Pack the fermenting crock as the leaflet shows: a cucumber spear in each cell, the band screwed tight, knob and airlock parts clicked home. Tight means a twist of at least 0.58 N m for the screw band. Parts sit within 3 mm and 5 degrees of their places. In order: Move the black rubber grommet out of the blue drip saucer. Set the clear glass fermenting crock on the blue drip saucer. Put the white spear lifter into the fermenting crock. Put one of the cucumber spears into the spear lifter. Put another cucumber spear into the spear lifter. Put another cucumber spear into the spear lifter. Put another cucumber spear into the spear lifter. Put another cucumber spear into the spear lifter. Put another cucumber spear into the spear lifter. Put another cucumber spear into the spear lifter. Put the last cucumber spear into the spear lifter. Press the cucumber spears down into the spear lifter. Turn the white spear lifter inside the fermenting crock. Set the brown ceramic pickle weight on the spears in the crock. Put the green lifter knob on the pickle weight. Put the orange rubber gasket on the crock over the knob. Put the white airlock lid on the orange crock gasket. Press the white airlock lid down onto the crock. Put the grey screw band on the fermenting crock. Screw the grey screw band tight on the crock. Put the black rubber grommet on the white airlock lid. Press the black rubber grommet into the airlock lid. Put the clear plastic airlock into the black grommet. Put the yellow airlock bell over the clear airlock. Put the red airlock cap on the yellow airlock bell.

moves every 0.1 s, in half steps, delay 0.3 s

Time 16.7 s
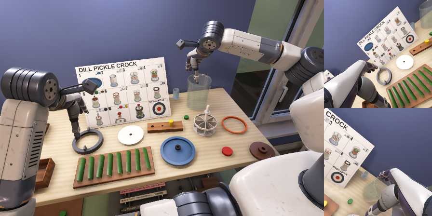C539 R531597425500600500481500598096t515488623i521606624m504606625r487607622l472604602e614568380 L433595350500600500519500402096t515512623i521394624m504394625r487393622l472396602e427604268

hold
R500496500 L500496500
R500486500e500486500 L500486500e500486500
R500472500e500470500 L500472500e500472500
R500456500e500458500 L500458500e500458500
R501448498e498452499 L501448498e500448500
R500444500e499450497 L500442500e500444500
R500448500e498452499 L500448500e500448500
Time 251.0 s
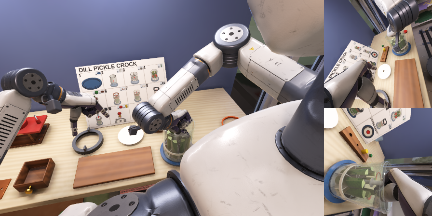C539 R520625363561578488519500598000t513541625i517551625m507545564r490543557l478541552e549549379 L438603356500600500430500428072t516512623i515395624m506456574r490460566l479461560e406588268

R500474498m500499507r500498506l501498505e505476497
R500482498t502504499m500499508r500498507l501498506e501482496
Rt502511496i501491497m500500505r500499504l501499504
R500500502m500500501r501500500l501500500
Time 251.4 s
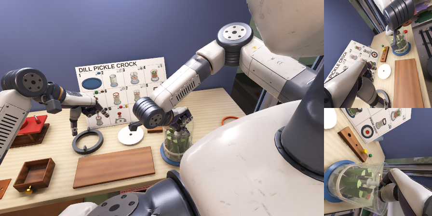C539 R520622363560579487519502598000t513540625i517550625m507544565r490542558l478541552e551549380 L438603356500600500430500428072t516512623i515395624m506456574r490460566l479461560e406588268

Rt502511496i502489496m500500497r500500497l500501498
Rl500500498
Rt503512496m500500497r500500497l500500498
Rt503513496i502488496m500500497r500501497l500501498
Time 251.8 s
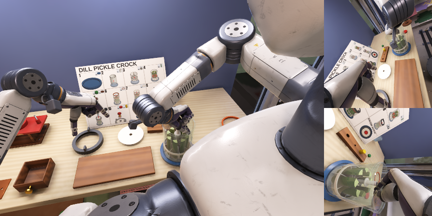C539 R520621363560579487519502598000t513541625i517551626m507543571r490541562l479540556e552547380 L438603356500600500430500428072t516512623i515395624m506456574r490460566l479461560e406588268

Rm500500497l501501498
Rt502511497i501489496r500501498l501501498
Rt501501500i498500500m500501500r500500501l501500500
Rm500500504r500499504l500499503
Rt502503499m500500506r500499505l500498505
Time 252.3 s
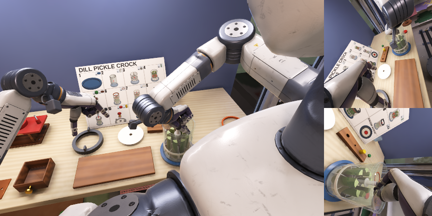C539 R520621363560579487520502598000t514542625i519550625m507543566r490542558l478541553e552547380 L438603356500600500430500428072t516512623i515395624m506456574r490460566l479461560e406588268

Rt502511497i501491497m500500504l500499503
Rm500501500r499500500l501500500
Rt502511497m500500497r500501498l500501498
Rt502509497i501493497
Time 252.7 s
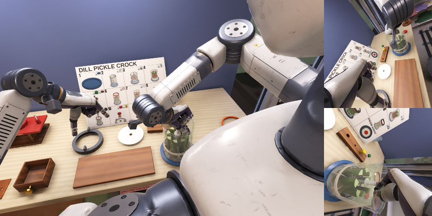C539 R520621363560579487519502598000t513541625i516552626m507543569r490541561l479540555e552547380 L438603356500600500430500428072t516512623i515395624m506456574r490460566l479461560e406588268

Rt502507497i501494498m500500499r500500499
Rt502505498i500497499m500500502r500499501l501500501
Rt502503499i500501500m500500504r500499503l501499502
Ri500501500m500500504r500499504l501499503
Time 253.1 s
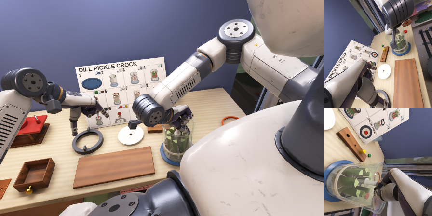C539 R520621363560579487519502598000t513541625i517551625m507544568r490542561l478540555e552547380 L438603356500600500430500428072t516512623i515395624m506456574r490460566l479461560e406588268

Ri500499500m500500504l500499503
Ri500500501r500500502
Rt502506499i500498500
Rt503513496i502489496m500500497r500501498l500501498
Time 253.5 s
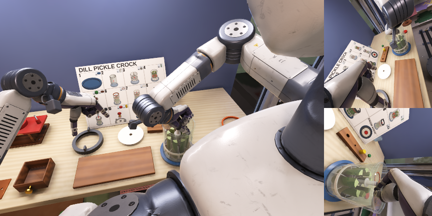C539 R520621363560579487519502598000t513540625i517551625m507544571r490540564l479539557e552547380 L438603356500600500430500428072t516512623i515395624m506456574r490460566l479461560e406588268

Ri502489496r500500497l501500497
Rt502512496m500500497r500500497l501501497
Rm500500497r500500497l501501498
Rm500500497r500500497l500500498
Rm500500497l500500498
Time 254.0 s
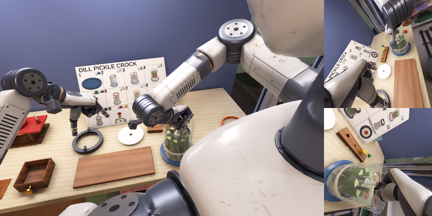C539 R520621363560579487519502598000t514542625i517551626m507544571r490541563l479539557e552547380 L438603356500600500430500428072t516512623i515395624m506456574r490460566l479461560e406588268

Rm500500497r500501497l500500498
Rm500500497l500501498
Rm500501498
Rr499501499l500501499
hold
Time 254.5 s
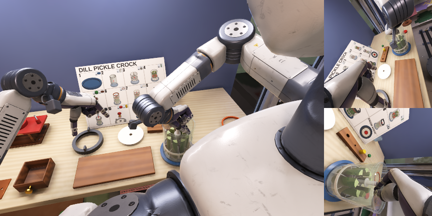C539 R520621363560579487519502598000t513542625i517551626m507544566r490541558l479540553e552547380 L438603356500600500430500428072t516512623i515395624m506456574r490460566l479461560e406588268

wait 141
Re497488495
Re490464483
Re484448473
Re484446471
hold
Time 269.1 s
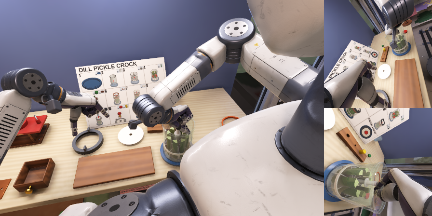C539 R520621363560579486520502598000t513542625i517551626m507545565r489542557l478541552e551546380 L438603356500600500430500428072t516512623i515395624m506456574r490460566l479461560e406588268

Re494484490
hold
hold
hold
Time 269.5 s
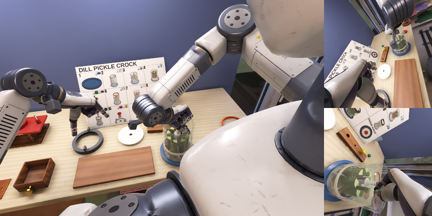C539 R520621363560579487519502598000t513542625i517551626m507545565r489542557l478541552e549537375 L438603356500600501430500428072t516512623i515395624m506456574r490460566l479461560e406588268

hold
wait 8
R498504501501524504500e513536522
R498508501501546506500e525568539
R499514504501540506500e524572537
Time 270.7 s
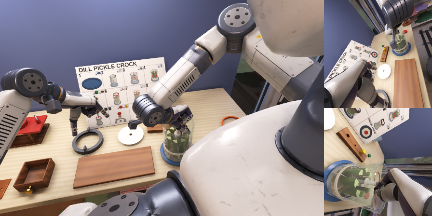C539 R520621363560579487520502598000t513542625i517551626m507545565r489542557l478541552e548537374 L438603356500600500430500428072t516512623i515395624m506456574r490460566l479461560e406588268

R501518502e515550522
R500516500e502532509
R499512498e499520504
R499508498e498514501
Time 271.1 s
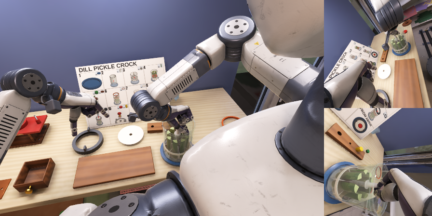C539 R519622363554581475539502592000t513542625i517551626m507545565r489542557l478541552e552546380 L438603356500600500430500428072t516512623i515395624m506456574r490460566l479461560e406588268

hold
R497502503499500498500t503513496i502487495
R495502503497500495500t502511497i501490496
R493502502496498493500m500499501r500500501l501500501e487498493
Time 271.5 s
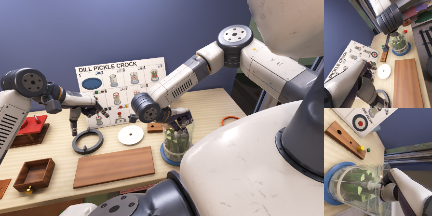C539 R519625363553581474541502591000t513542625i517551626m507545565r489542557l478541552e552551381 L438603355500600501430500428072t516512623i515395624m506456574r490460566l479461560e406588268

R493502502498496493500t502507498i500493498m500499503r500499502l501499502
R496500501499490496500t503511496i502488496
R498502500499486498500t503514496i502487495m500501500r501500500l500500501
R500500500500482500500t503509497i502492497m500501498r500501499l500501499
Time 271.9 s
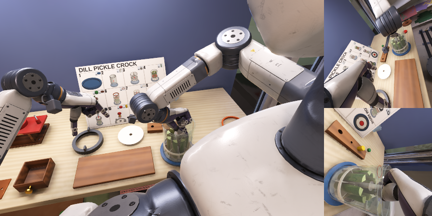C539 R518625363555579473540503591000t513542625i517552626m507545565r490542558l478541552e551552380 L438603356500600500430500428072t516512623i515395624m506456574r490460566l479461560e406588268

R500500498500482502500t503507498i501493498m500500499r500501500l500501500
R500500498500488502500t503509497i501492497m500499501r500500501l500500501
R502500499501494502500t503510496i502490496r500500501l500499500
R507500498503500505500t503509497i502491497e514508510
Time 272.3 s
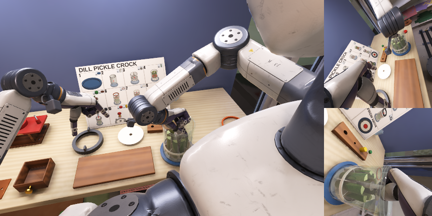C539 R518625364559577478532503595000t513542625i517551626m507545566r490542559l478541554e549551379 L438603356500600500430500428072t516512623i515395624m506456574r490460566l479461560e406588268

R509500498502500509500t503512496i502488496m500501499r500500499l501500499e521508513
R510500500498500508500t503513495i501487495m500501498r500500498l501501499e520500511
R507500506497500505500t503510496i501489496m500501498r500501497l500501499e515488506
R504500507495502503500t503509497i501491497m500500499r500500499e510488502
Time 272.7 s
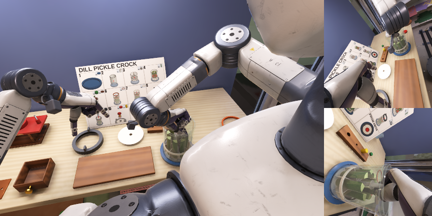C539 R518625363559579482527502596000t513542625i518552626m507544567r490542560l478540554e550550380 L438603356500600500430500428072t516512623i515395624m506456574r490460566l479461560e406588268

R502500507495504503500t503511496i502490496
R501500506496510501500
R501500504498516501500
R500500502500512500500t504514496i502488496m500500499r500501499l501500499
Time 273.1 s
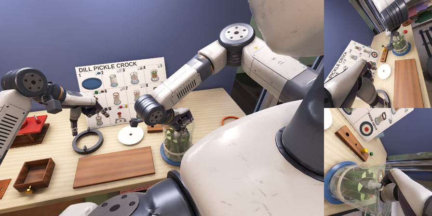C539 R520625364555581480527505596000t513542624i517551625m507545565r490543557l478541552e554549381 L438603356500600500430500428072t516512623i515395624m506456574r490460566l479461560e406588268

R499500498502506499500
R496502493505502497500m500500498r500501498
R494502490507500496500t503509497i500491497m500500499r499500499e483512494
R496502491509500496500t503508497i500493497m500500502r500499501l500500501e480508491
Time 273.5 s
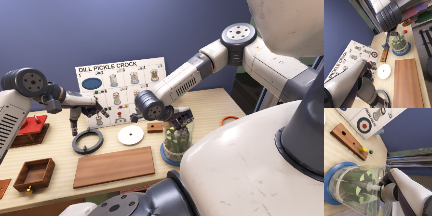C539 R520625365553581474535507594000t513542624i517551625m507545565r490542558l478541552e555550382 L438603356500600500430500428072t516512623i515395624m506456574r490460566l479461560e406588268

R496500491509500496500m500500503r500499503l500499502
R498500491507498498500t503505499i501496499m500499504r500499504l500499503
R498500493507494498500t503503499i500501500m500499505r500499505l501499504
R497500495504488499500m500499506r500499505l501499505
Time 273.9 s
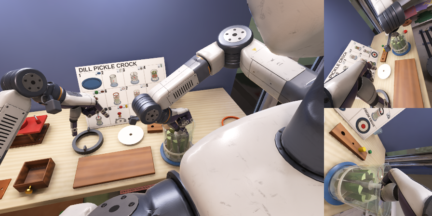C539 R519625363554581478535502594000t513542625i517551625m507545564r490542557l479541551e552551381 L438603356500600500430500428072t516512623i515395624m506456574r490460566l479461560e406588268

R499500496502482500500m500500505r500499504
R499500498500478500500t503518495i502487495m500500499r500500499l500500499
R499502498500476500500m500500497r500500497e500502500
R497502497498484500500
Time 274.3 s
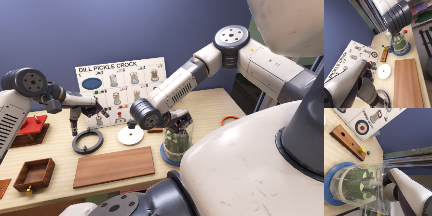C539 R519625362557581484530497595000t513540625i517550625m507543571r490541563l479540557e549550379 L438603356500600500430500428072t516512623i515395624m506456574r490460566l479461560e406588268

R498502500m500500497r500500497l501501498
R499502504494498501500i502487495m500500497l501501498
R498502508491500502500m500500497r500501497l500501498e518512513
R499496506492500500500m500500497r500501497l500500498e514508510
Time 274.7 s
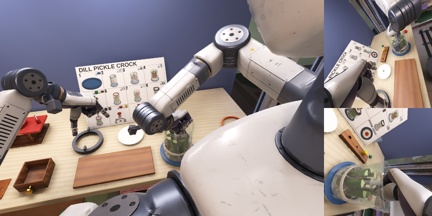C539 R519625362558581491518498598000t512542625i517550625m507543569r490541561l479540555e550550379 L438603356500600500430500428072t516512623i515395624m506456574r490460566l479461560e406588268

R499488504l500500498e509494504
R500480500m500501498l500501498e501480496
R499476498t504503499i500501500r499501499l500501499
R500482498t504502499m500500504r500500503l500499503
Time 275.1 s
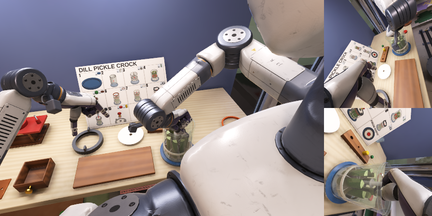C539 R519625363557581488518502598000t511541625i517549625m507543565r490541558l479541553e552551381 L438603356500600500430500428072t516512623i515395624m506456574r490460566l479461560e406588268

R500492500m500499507r500499506l501498505
R501498502m500499508r500499507l501498506
Rr500499505l500499504
Rm500500503l500500503
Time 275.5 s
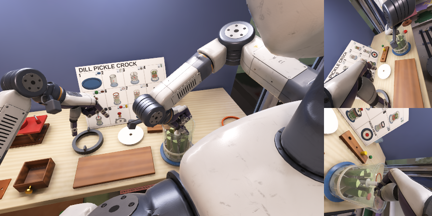C539 R518621363558581488518502598000t512540625i517550625m507544564r490542557l478541552e552548381 L438603356500600501430500428072t516512623i515395624m506456574r490460566l479461560e406588268

Rm500501502r500500502
hold
Rr500500501l500500501
hold
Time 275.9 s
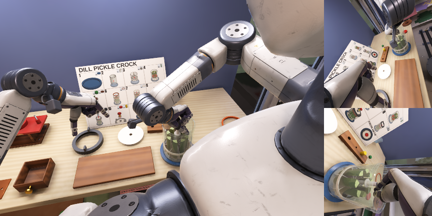C539 R519621363558581487518503598000t513539625i517549625m507543573r490540565l479539558e553548381 L438603356500600500430500428072t516512623i515395624m506456574r490460566l479461560e406588268

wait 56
R500488500t502504499i499502500
R500472500500498500500t502499500i499506502e502468492
R499450504501484504500t502491500i498514502e512428484
R500438508501466506500t502488499i498519501e522402477
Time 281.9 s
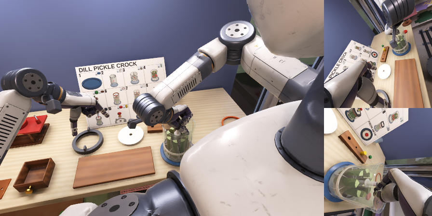C539 R519621363558581487518502598000t513539625i517550625m507544574r490540566l478539560e553548381 L438603356500600500430500428072t516512623i515395624m506456574r490460566l479461560e406588268

R502446517499438512500t501489499i498517500e547412487
R504464524498416516500i499509498e575438504
R507478529496404517500i500502499
R509482529494402517500i500499499m499500501
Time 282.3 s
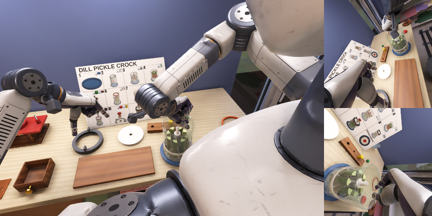C539 R518611365557582497502503600008t515531625i515563627m507544574r490540566l478539560e555536378 L438603356500600500430500428072t516512623i515395624m506456574r490460566l479461560e406588268

R509484529490400516500
R508484527488400516500e678514523
R506488524485400513500e684530512
R505492520483402510500e672540497
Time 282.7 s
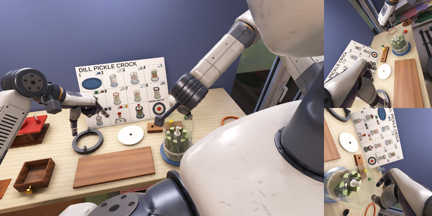C539 R519607371539588525441503581014t515526624i515567625m506544574r490540566l478539560e573527381 L438603356500600501430501428072t516512623i515395624m506456574r490460566l479461560e406588268

R502494515484412506500
R500498510484420504500
R496500507485426502500
R495500505483430502500
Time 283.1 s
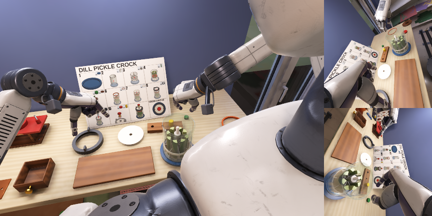C539 R519604376512593534403503526014t515526624i515567625m506544575r490540566l478539560e607531383 L438603356500600501430501428072t516512623i515395624m506456574r490460566l479461560e406588268

R495502503485434501500e523542506
R494504499486432499500e503576521
R491506494485422494500e484596533
R489508487485412492500e452588536
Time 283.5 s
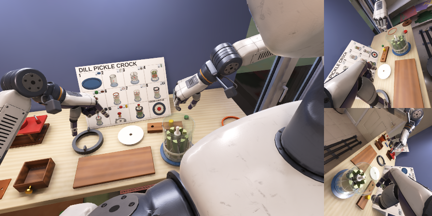C539 R518604376496596527403502476014t515526624i515567625m506544575r490540566l478539560e622537381 L438603356500600501430500428072t516512623i515395624m506456574r490460566l479461560e406588268

R484512480486404490500
R482514473487400486500
R480514470489400485500e380526526
R479514470494402484500e370514518
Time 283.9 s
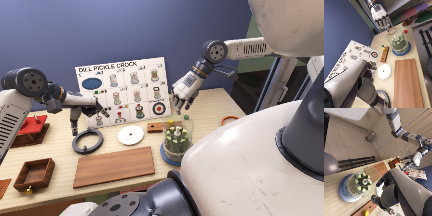C539 R516605374489599513429501429014t515526624i515567625m506544575r490540566l478539560e619553386 L438603356500600500430500428072t516512623i515395624m506456574r490460566l479461560e406588268

R482516473498410483500e379504507
R485520476499424485500e391504500
R491524485500452490500
R496524493501476494500
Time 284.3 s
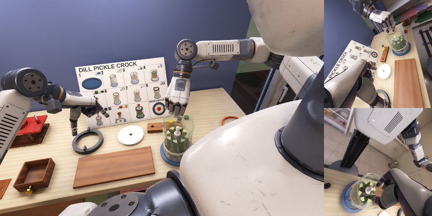C539 R512608368494600500488499401014t515526624i515567625m506544575r490540566l478539560e598559392 L438603356500600500430500428072t516512623i515395624m506456574r490460566l479461560e406588268

R500518498
hold
hold
hold
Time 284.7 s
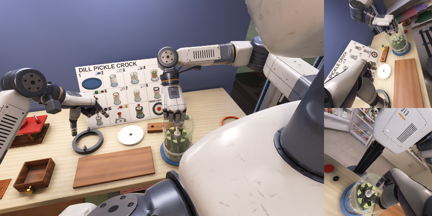C539 R511612365500600499519499402014t515526624i515567625m506544575r490540566l478539560e583561392 L438603356500600500430500428072t516512623i515395624m506456574r490460566l479461560e406588268

hold
hold
hold
hold
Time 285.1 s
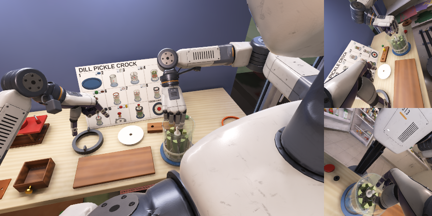C539 R511613365500600500519499402014t515526624i515567625m506544575r490540566l478539560e582561392 L438603356500600500430500428072t516512623i515395624m506456574r490460566l479461560e406588268

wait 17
R500514500
R502526500501500502500
R502530500
R502524500
R500518500
R498510500
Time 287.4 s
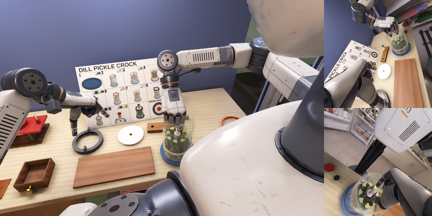C539 R511616365500600500519500402014t515526624i515567625m506544575r490540566l478539560e583563392 L438603356500600500430500428072t516512623i515395624m506456574r490460566l479461560e406588268

R498504500
hold
hold
hold
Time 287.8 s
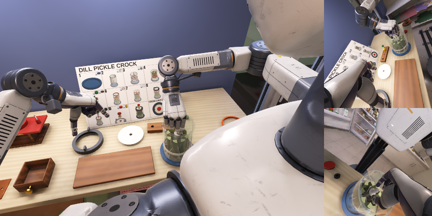C539 R511619365499600500519500402014t515526624i515567625m506544575r490540566l478539560e583565392 L438603356500600500430500428072t516512623i515395624m506456574r490460566l479461560e406588268

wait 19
Rt500501500
R502500499t500505500i500496500
hold
Rt500505500i500496500
Rt500504500i500495500
Rt500504500
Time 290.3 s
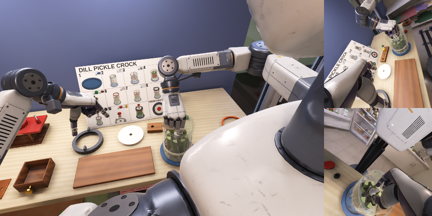C539 R511619365499600500519500402011t515529624i515566625m506544575r490540566l478539560e583565392 L438603356500600500430500428072t516512623i515395624m506456574r490460566l479461560e406588268

Rt500504500i501495500
Rt500504500i501495500
Rt500499500i501495500
Rt500503499i500497499
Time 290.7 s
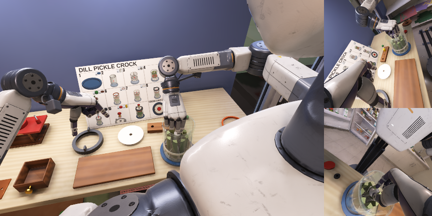C539 R511619365499600500519500402004t515533624i515561625m506544575r490540566l478539560e583565392 L438603356500600500430500428072t516512623i515395624m506456574r490460566l479461560e406588268

Rt501511496i501491496m500500498r500500498l500500498
Rt502520493i503485493m501500497r500500497l501500497
Rt502521492i503482492
Rm500500497r500500497l501501497
Rt502519493m500500497r500500497
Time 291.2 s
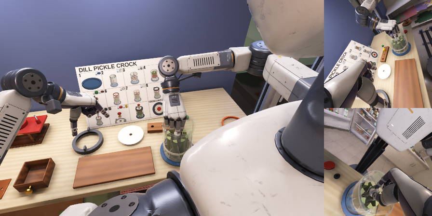C539 R511619365499600500519500402001t515534624i516557625m506544574r490540565l478539559e583565392 L438603356500600500430500428072t516512623i515395624m506456574r490460566l479461560e406588268

Rm500500497l500500498
R500496500m500500497r500500497l500500498
hold
R502494500m500500497r500501497l500501498
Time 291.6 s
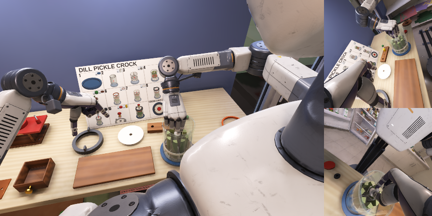C539 R511619365499600500519500402000t515536624i516557625m506544571r490540561l479540555e583565392 L438603356500600500430500428072t516512623i515395624m506456574r490460566l479461560e406588268

R504494501
R505494503
R503496503500506500500m500500497r499501499l500501498
R501498502500512500500
